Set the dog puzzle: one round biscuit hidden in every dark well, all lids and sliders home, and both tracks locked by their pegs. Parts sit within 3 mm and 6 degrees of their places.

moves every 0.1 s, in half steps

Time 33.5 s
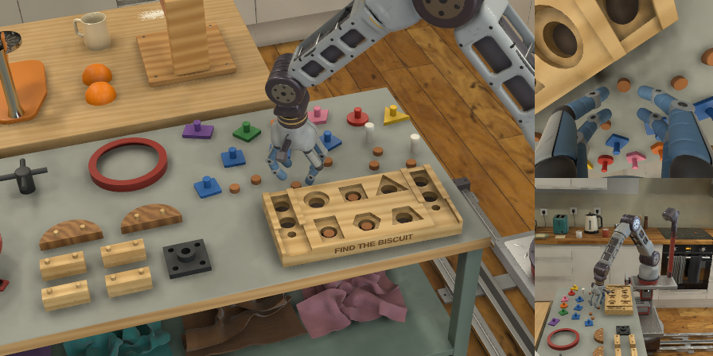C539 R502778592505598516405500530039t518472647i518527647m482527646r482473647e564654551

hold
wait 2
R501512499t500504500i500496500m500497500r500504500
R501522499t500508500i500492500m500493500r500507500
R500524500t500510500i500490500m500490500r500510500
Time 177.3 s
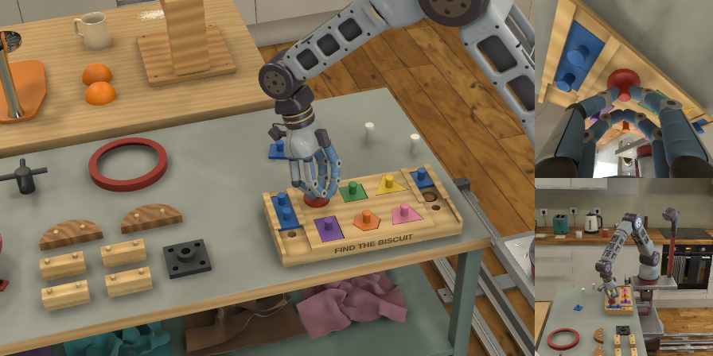C539 R513769565527594479561500579009t518488646i518513647m482504644r482493644e565652548

Ri498480491
Ri498480491
Ri498480491
Ri498480491
Ri498480491
R500498500i498480491
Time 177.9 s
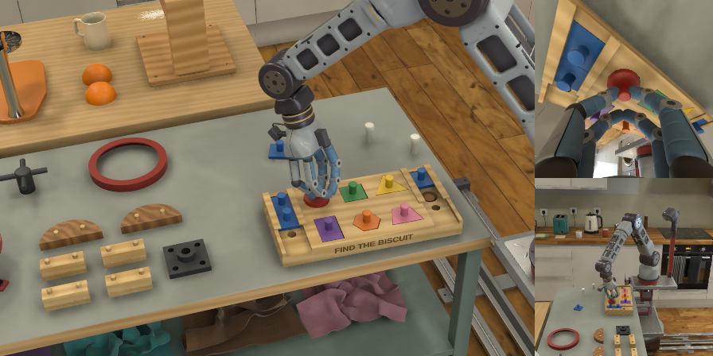C539 R513769565527594479561500579009t518488646i518513647m482504644r482493644e565652548

R500494500i497480491
R500490500i497480491
R500490500i497480491
R500494500i497480491
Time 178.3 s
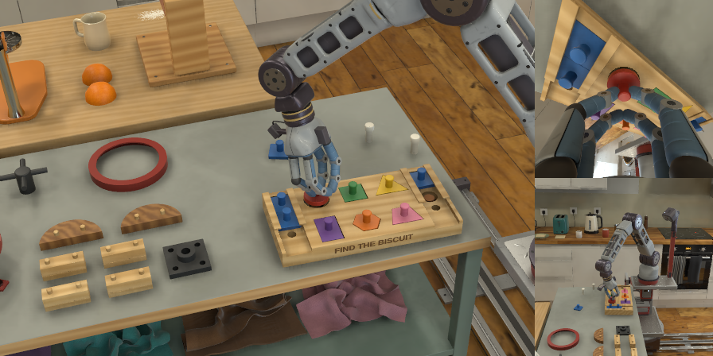C539 R513768565527594479561500579009t518488646i518513647m482504644r482493644e566652548

R500496500i497480491
Ri497480491
Ri497480491
Ri497480491
Ri497480491
Ri497480491
Rt501513495i497480491
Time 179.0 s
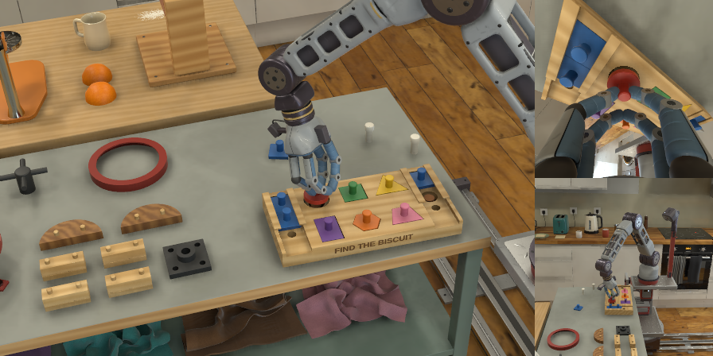C539 R513767565527594479561500579009t518488646i518513647m482504644r482493644e566651548

Ri497480491
Ri497480491
R499502499501502496500t500513494i497480491
R497504500504502493500i497480491
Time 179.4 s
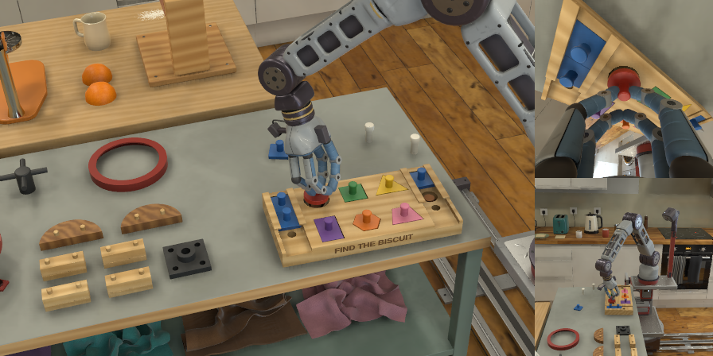C539 R513767565528594479561499579009t519488647i518513647m482504644r482493644e566652548

R497508500504500493500i497480491
R500508500i497480491
R500510500i497480491
R500510500i497480491
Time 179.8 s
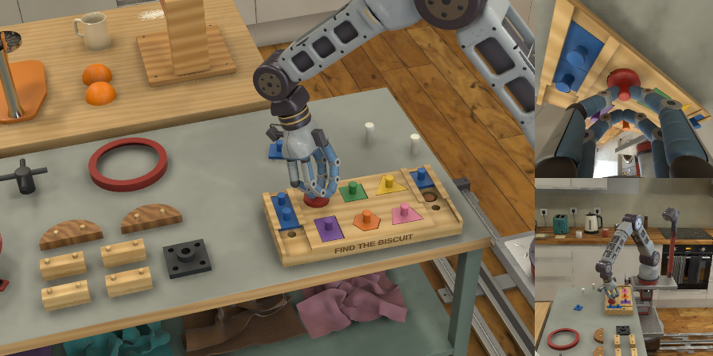C539 R513769565531593481561496579009t519488647i518513647m482504644r482493644e564653548

R500512500i497480491
R500498500i497481491
Ri497482492
Ri497482493
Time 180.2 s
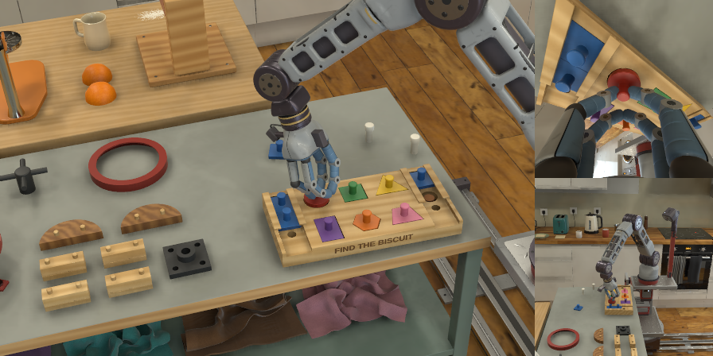C539 R513769565530593481561496579009t519487647i518513646m482504644r482493644e564653548

Ri497482493
Ri497482492
Ri497481492
R500498500i497481492
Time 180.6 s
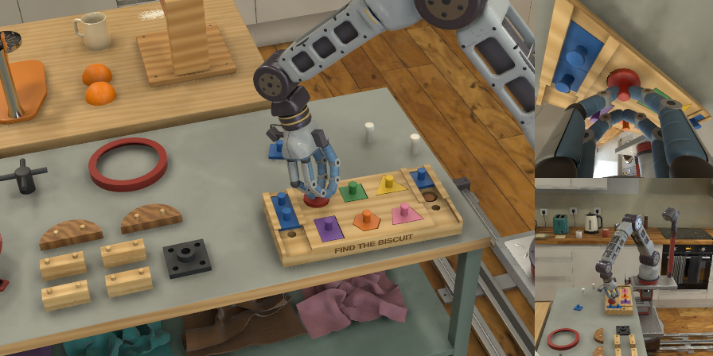C539 R513769565531593481561496579009t519488647i518513646m482504644r482493644e564653548

R500494500i497481492
R500490500t500514494i497481492
R500490500i497481492
Ri497481492
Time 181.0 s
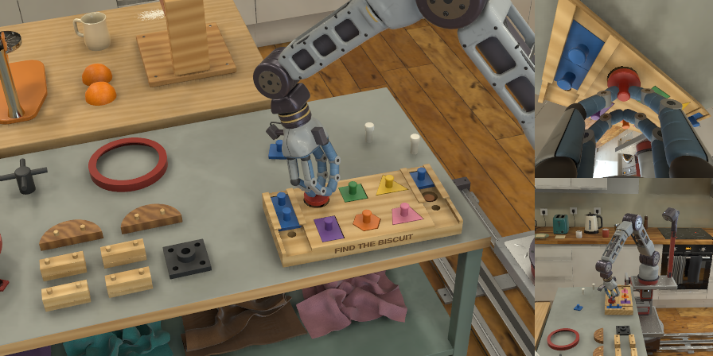C539 R513767565531593481561496579009t519488647i518513647m482504644r482493644e565652547

Ri497481492
Ri497481492
Ri497481492
Ri497481492
Ri497481492
Ri497481492
Ri497481492
Ri497481492
R500500500499500501500i497481492
R499500501494500503500i497481492
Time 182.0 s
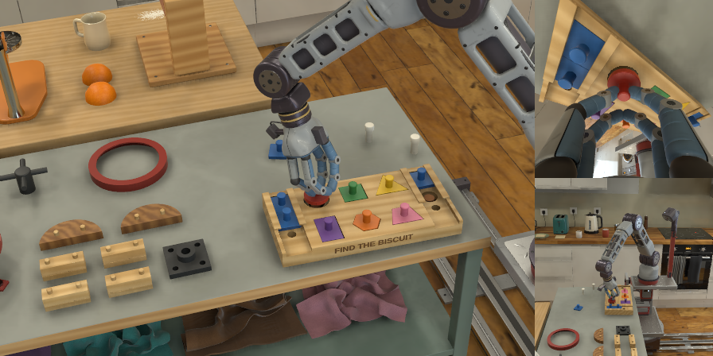C539 R513767565530593480561497579009t519488647i518513647m482504644r482493644e565652547

R499502501493500504500i497481492
R500504503494500503500i497481492
R503504500496500502500i497481492
R500506500i497481492
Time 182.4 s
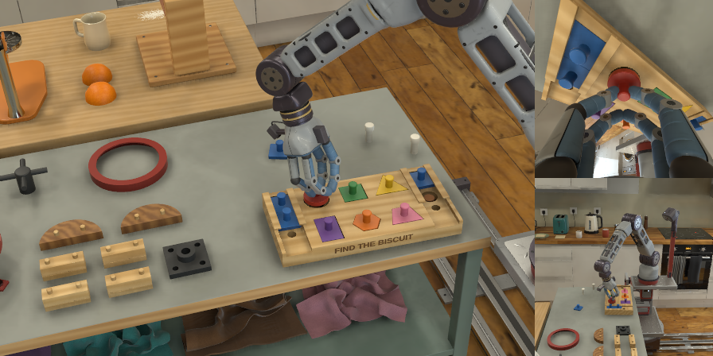C539 R513768565528593477561501579009t519488647i518513647m482504644r482493644e565653549

R500508500i498481492
R500510500i498481492
R500510500i498481492
R500500500i498481492
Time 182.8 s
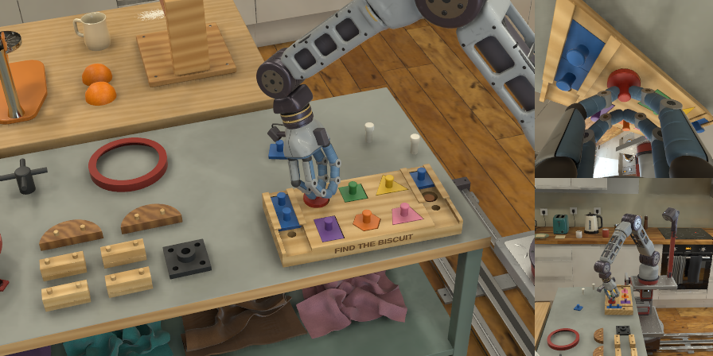C539 R513769565528593477561501579009t519488646i518513647m482504644r482493644e564653549

Ri498481491
Ri498481491
Ri498481491
Ri498481492
Ri498481492
Ri498481492
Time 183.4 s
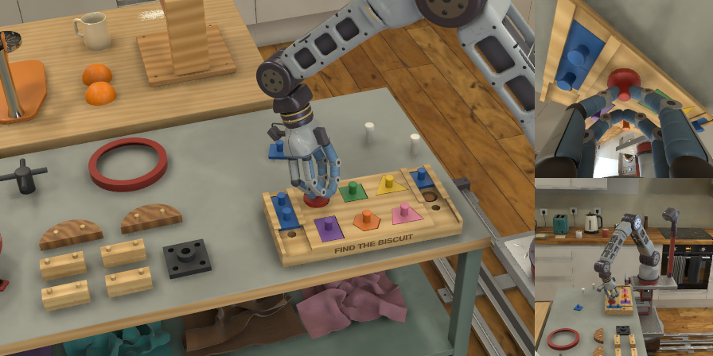C539 R513769565528593477561501579009t519488646i518513647m482504644r482493644e565653549

R500498500i498481492
R500494500i498481491
R500490500i498481491
R500492500i498481491
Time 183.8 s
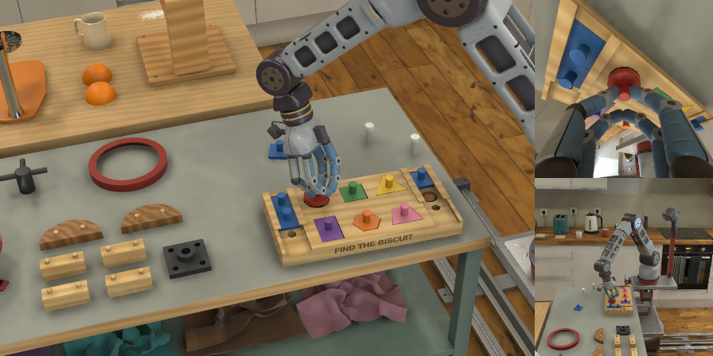C539 R513767565528593477561501579009t519488646i518513647m482504644r482493644e565653549

R500494500i498481491
Ri498481492
Ri498481492
Ri498481491
Ri498481491
Ri498481491
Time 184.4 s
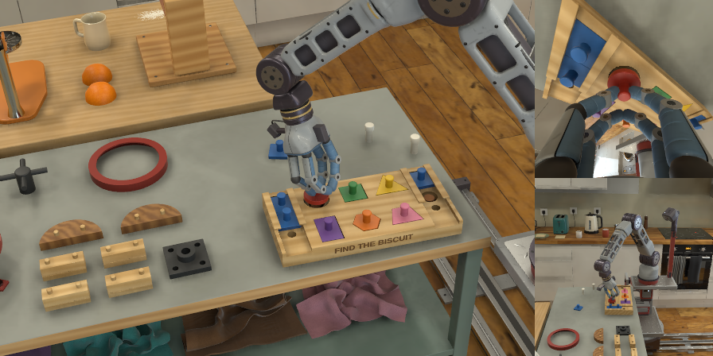C539 R513767565528593477561501579009t519488646i518513647m482504644r482493644e565652549

Ri498481491
Ri498481492
Ri498481492
R500502500i498481491
R500504500i498481491
R500506500i498481491
R500508500i498481491
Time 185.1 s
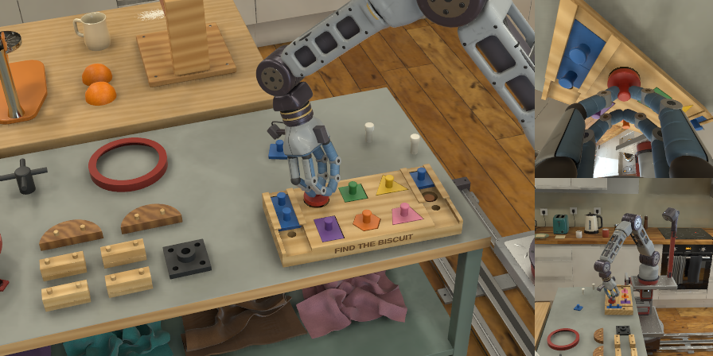C539 R513768565528593477561501579009t519488646i518513647m482504644r482493644e565653549

R500510500i498481492
R500510500i498481492
R500510500i498481491
R500510500i498481491
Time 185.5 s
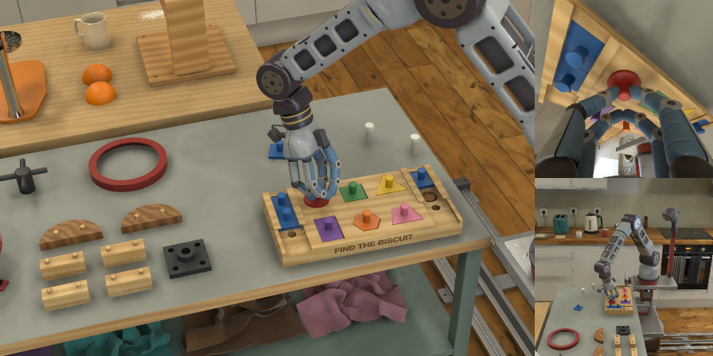C539 R513770565528593477561501579009t519488646i518513647m482504644r482493644e564653549

Ri498481491
Ri498481491
Ri498481492
Ri498481492
R500502500t500513494i498482492m500490495
Rt500506498i499491497m500495498r500505498
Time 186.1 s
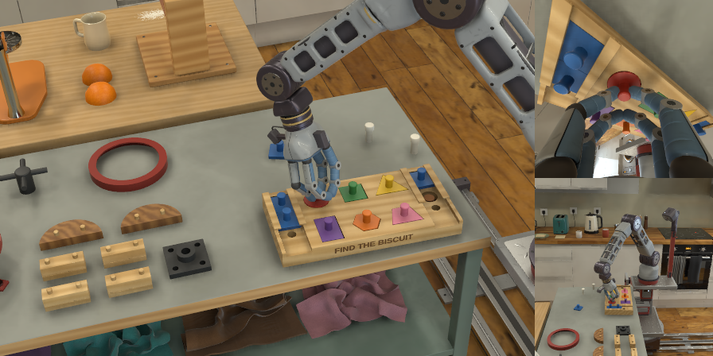C539 R513771565528593477561501579009t519488646i518513647m482504644r482493644e564654549

R500502500t500499500i500499500m500499500r500500501
R500502500i500501500m500501500r500499500
hold
Rt500500499i500501499m500501499r500499499
R500498500t500499500i500501500m500501500
R500492500t500495500i500505500m500506501r500495501
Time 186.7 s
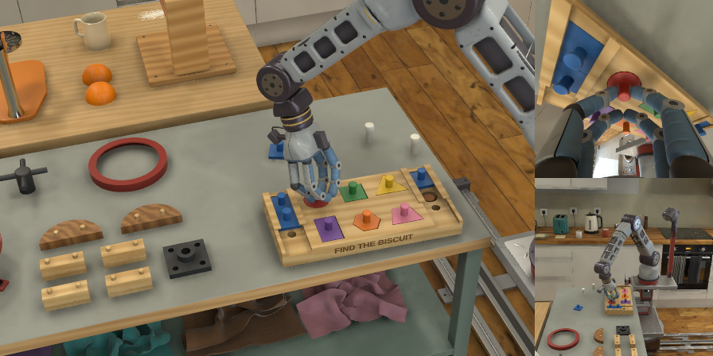C539 R513771565528593477561501579015t519485647i518516647m482507644r482491644e564654549

R500484500t500491500i500508500m500513502r500489502
R499474504t500490500i500509500m500516502r500486502
R496466510i500506500
R490472529m500508501
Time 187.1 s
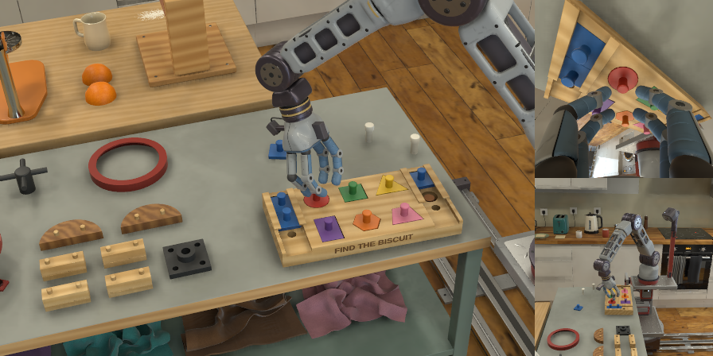C539 R512765567528593477561501579034t519475647i518525647m482522646r482477646e566652549

R482486552r500497501
R474498577500500500500
R468500596501500501500
R463502607
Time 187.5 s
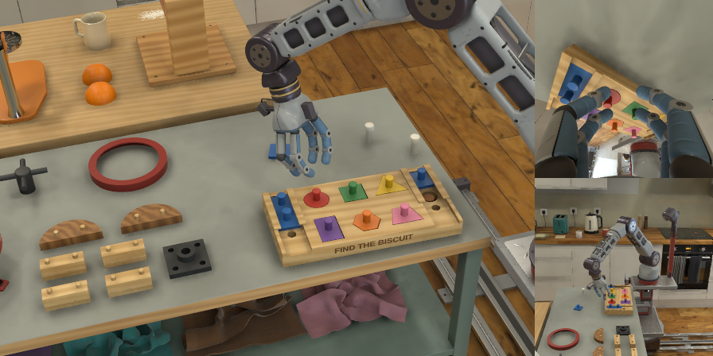C539 R507764583528593477562501579035t519475647i518525647m482525647r482475647e562658556

R461502612
R463502610503500500500
R463502610
R467504600504500501500
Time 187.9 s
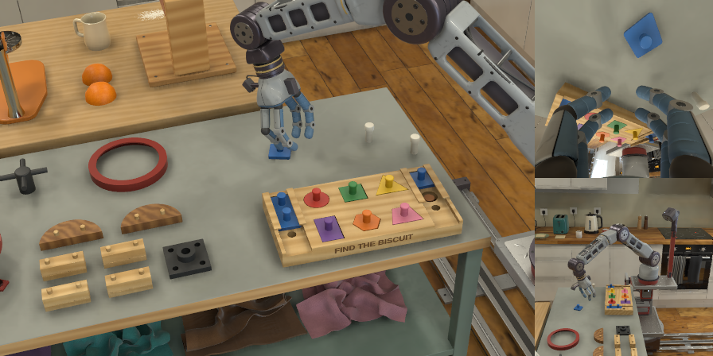C539 R499765606528593478562500579035t519475647i518525647m482525647r482475647e556671568

R472512586
R479522560
R486538536
R493536516
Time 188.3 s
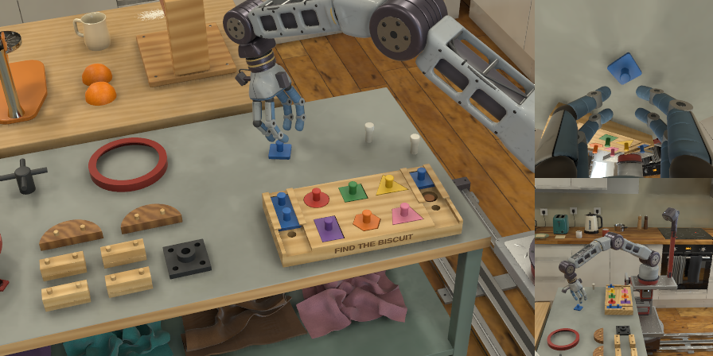C539 R495770617527594479562500579035t519475647i518525647m482525647r482475647e552684576

R499526507
R501512501
R500506500
hold
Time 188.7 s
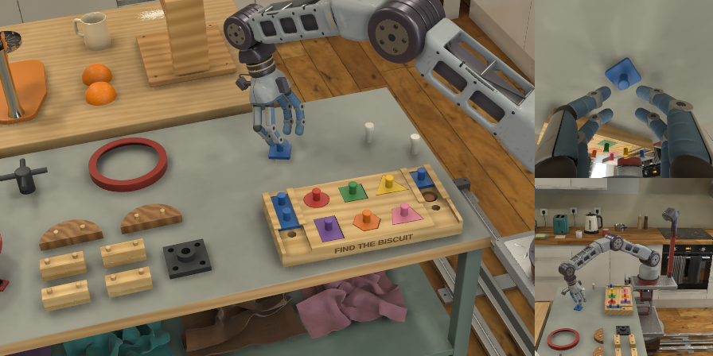C539 R495772617527594479562500579035t519475647i518525647m482525647r482475647e551685577

hold
hold
R499514499t500502500i500497500m500498500r500503500
R499526499t500505500i500494500m500495500r500506500
R499530499m500495500
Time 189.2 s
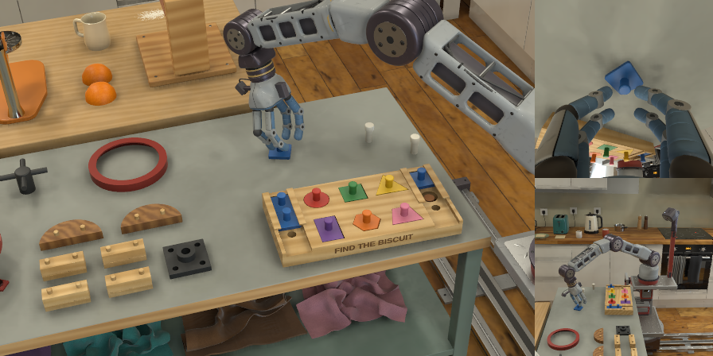C539 R495776617527594479562500579028t519478647i518522647m482522647r482479647e550687577

R500522500t500505500i500494500m500495500r500506500
R500514500t499505500i500494500m500495500r500506500
Rt499505500i500494500m500495500r500506500
Rt500505500i500494500m500495500r500506500
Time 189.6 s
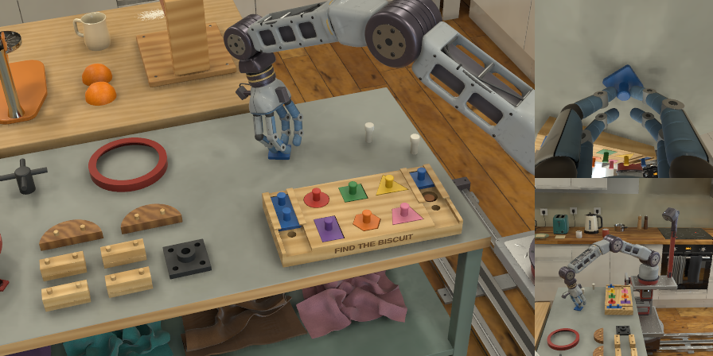C539 R495778617527594479562500579015t518484647i518515647m482516647r482485647e550688578

Rt500505500i500494500m500495500r500506500
Rt500503500i500499500m500495500
Rt500503499i500495498m500496499r500504498
Rt500507496i500487494m500491495r500510495
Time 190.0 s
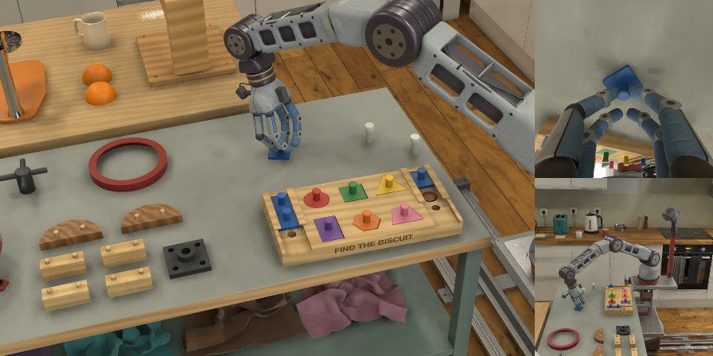C539 R495778617527594479562500579012t518486647i518514647m482511646r482491646e550688578

R500494500t500512494i500481491m500486492r500515492
R503482497t500513494i500480491m500487493r500514493
R512460490500498500500
R526442481t500512495m500489495
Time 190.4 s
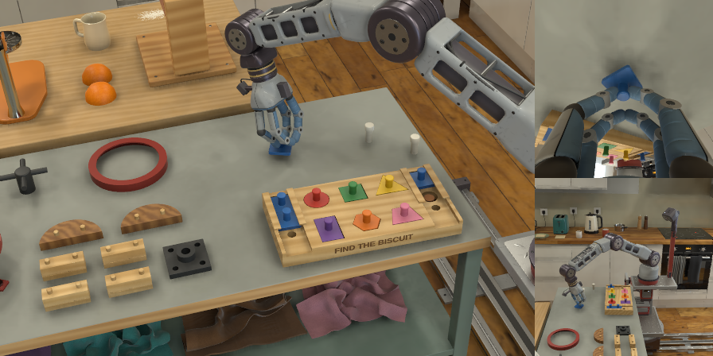C539 R496773616527594479561500579009t518487646i518512646m482507643r482496644e551685577

R546430466500494500500
R563432450500492500500
R576448437500490500500
R583470432500490500500
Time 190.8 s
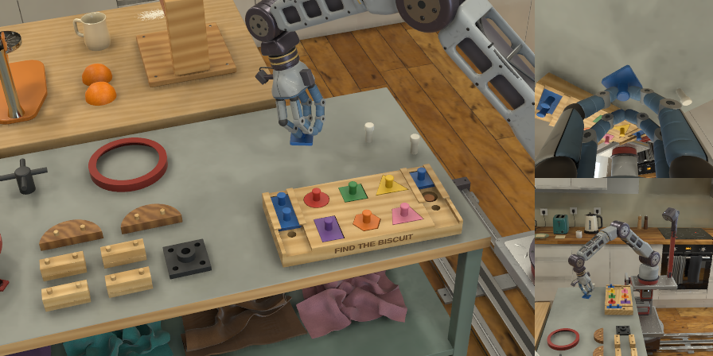C539 R509761605528594481556500583009t518487646i518512646m482507643r482496644e561666568

R585488432500490500500
R587494430499490499500
R587498430499490499500
R585498432500490500500
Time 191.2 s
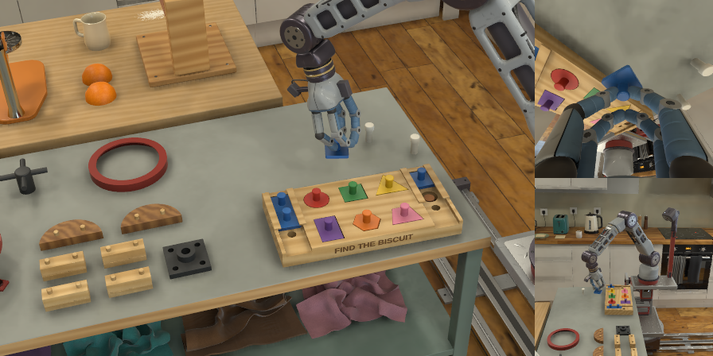C539 R527760591529594483550500586009t518487646i518512646m482507643r482496644e573651558

R585498432500490500500
R584500431499490499500
R587500430499490499500
R585498432499490499500
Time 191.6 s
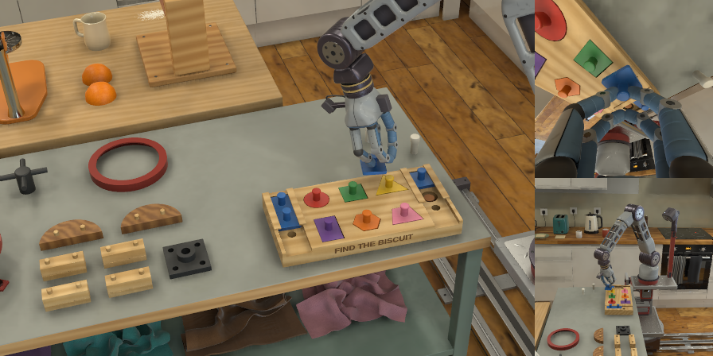C539 R545760578530594485544500590009t518487646i518512646m482507643r482496644e585641548

R585498432500490500500
R584500431500490500500
R585498432500490500500
R580500435499490499500
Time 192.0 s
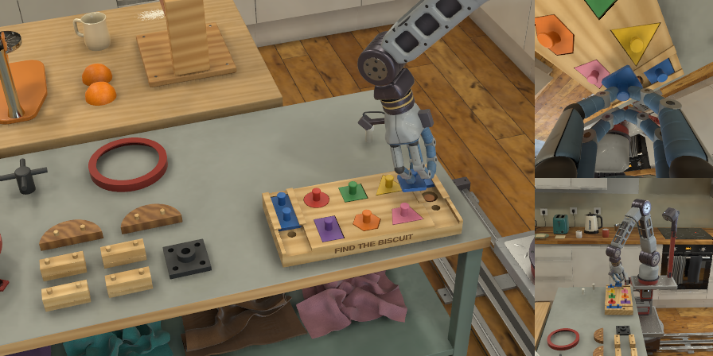C539 R563760564531594487537500593009t518487646i518512646m482507643r482496644e599634538

R569506444499492499500
R555514456499494499500
R536524473
R519530485500498500500
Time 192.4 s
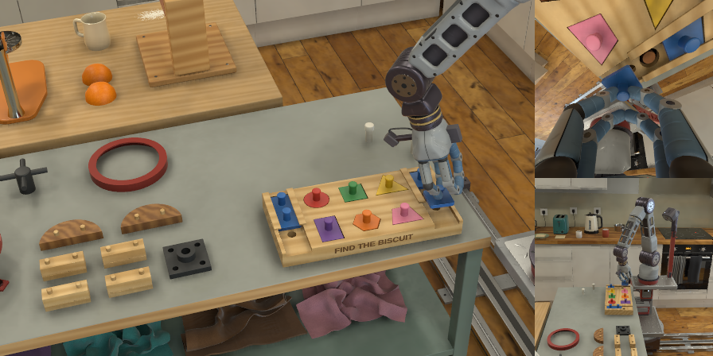C539 R573763556532594488534500594009t518487646i518512646m482507643r482496644e606631533

R505528494
R501516499
R499508501
R500502500
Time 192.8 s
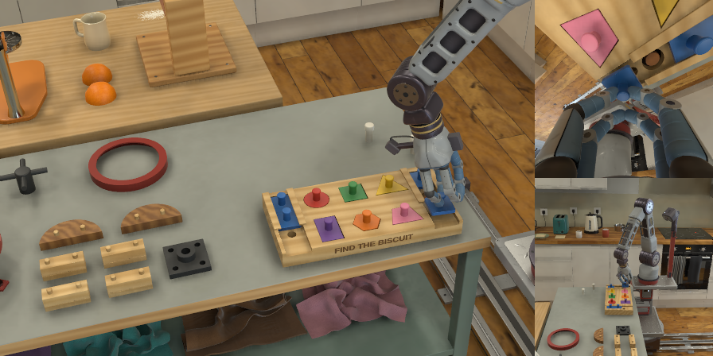C539 R573766556532594488533500594009t518487646i518512646m482507643r482496644e603632534

hold
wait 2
R499500501500498500500
R500500503501494499500
R502502504501494499500
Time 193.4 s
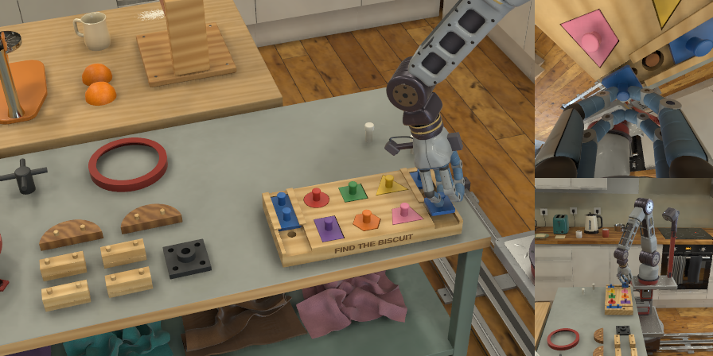C539 R573766556533594490531500595009t518487646i518512646m482507643r482496644e603632534

R502504504501494499500
R500506503
R500508500
R501508501
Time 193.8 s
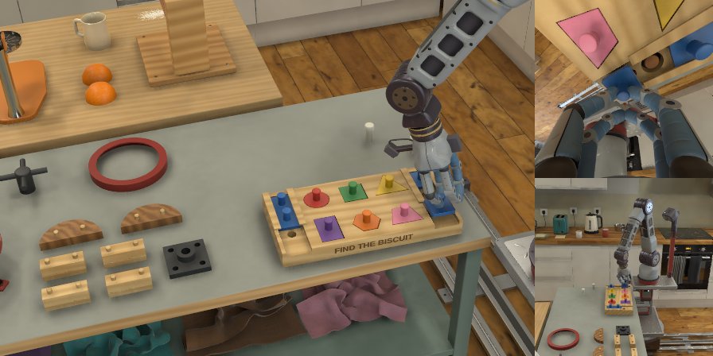C539 R573768556533594491529499596009t518487646i518512646m482507643r482496644e602632535

R500510500
R500510500
R500510500
R500508500
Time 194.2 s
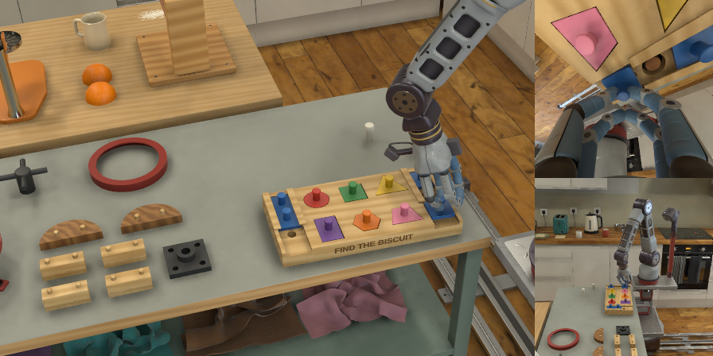C539 R573770556533594491529499596009t518487646i518512646m482507643r482496644e600633536

R500508500
R500508500
R500504503
R499500504
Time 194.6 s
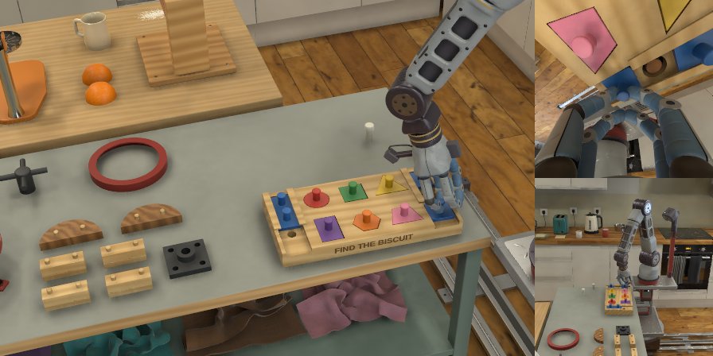C539 R573771557533594491529499596009t518487646i518512646m482507643r482496644e599633536

R497500509
R497500509
hold
hold
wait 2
